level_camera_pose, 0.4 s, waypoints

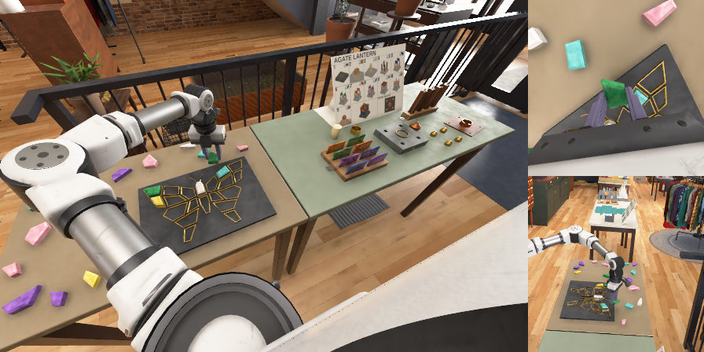R -185 510 529, -1 100 0, 100 1 -1, 34. Base. Camera 575, 0 76 65, 100 0 0
R454628382499600500600501499034 B500500500

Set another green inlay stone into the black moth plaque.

R467628381500600500578500437022
